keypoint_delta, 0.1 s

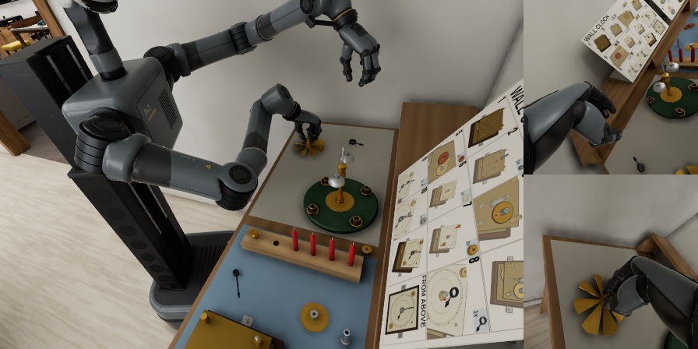R 84 587 839, 0 100 0, 95 0 33, 6, tips 17 36 123, 24 56 125, 6 59 125, -13 40 63. L 217 344 748, 0 100 -2, -63 1 78, 29, tips 17 -24 124, 26 -69 124, 6 -70 124, -13 -40 67. Base. Camera 629, -9 66 75, 99 14 0

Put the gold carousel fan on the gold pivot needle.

R500499500506500502495500498t500508498i500495499m500492497r500500498 L500500500497500503503500496t500500500i500501500r500500499 B500500500
